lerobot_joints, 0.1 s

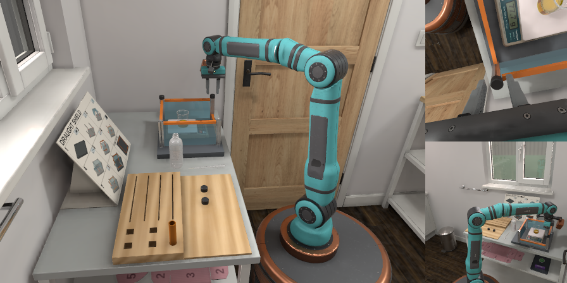R joints 25 3 94 0 83 39, 630 -269 985, 0 0 -100, 90 43 0, 36. Base. Camera 154 1159 1572, 27 -82 -50, -95 -33 2
{"j1.pos": 25.3, "j2.pos": 2.9, "j3.pos": 93.8, "j4.pos": -0.1, "j5.pos": 83.0, "j6.pos": 39.4, "grip.pos": 33, "forward.pos": 0.0, "left.pos": 0.0, "turn_left.pos": 0.0}

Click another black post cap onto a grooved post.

{"j1.pos": 21.6, "j2.pos": -0.3, "j3.pos": 96.7, "j4.pos": -0.1, "j5.pos": 83.3, "j6.pos": 43.0, "grip.pos": 33, "forward.pos": -0.2, "left.pos": 0.1, "turn_left.pos": 0.0}
